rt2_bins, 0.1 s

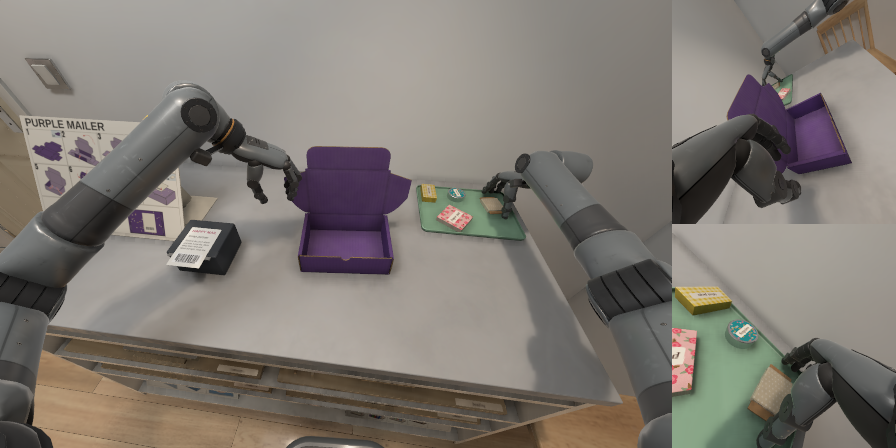R 758 -453 876, 4 -1 -100, 100 9 4, 96, tips 17 -9 123, 29 103 125, 6 103 125, -18 103 121. L 563 158 1032, 0 0 -100, -37 93 0, 40, tips 17 -18 124, 26 -74 125, 6 -75 125, -15 -75 121. Base. Camera 131 4 1385, 70 4 -71, 5 -100 0

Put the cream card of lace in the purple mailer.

0 128 128 127 128 128 128 2 128 128 128 128 128 128 128 128 128 128 128 128 128 128 128 128 128 128 149 128 128 128 128 128 128 128 128 128 128 128 128 128 128 128
